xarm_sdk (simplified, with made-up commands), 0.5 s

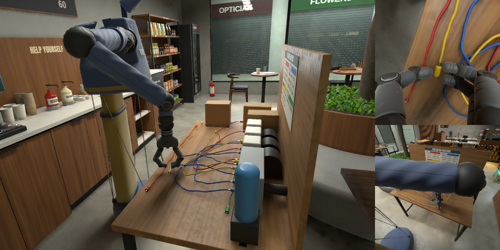R 376 -687 29, -1 -7 -100, 99 13 -2, 19, tips 0 -21 159, 15 20 160, -15 20 160. Base. Camera 543 -1743 637, -5 94 -34, 100 4 -5
arm.set_servo_cartesian([375.6, -686.8, 29.2, -179.1, 4.0, 97.4])
arm.set_gripper_position(104)
arm.move_thumb(0.0, -21.4, 158.7)
arm.move_index(15.2, 19.6, 159.7)
arm.move_middle(-15.2, 19.8, 160.0)
base.move(0.0, 0.0, 0.0)

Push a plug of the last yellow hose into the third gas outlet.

arm.set_servo_cartesian([376.5, -686.5, -0.7, -179.1, 3.9, 98.7])
arm.set_gripper_position(105)
arm.move_thumb(0.0, -21.2, 158.2)
arm.move_index(15.2, 19.9, 159.8)
arm.move_middle(-15.2, 20.5, 159.9)
base.move(0.0, 0.1, 0.0)
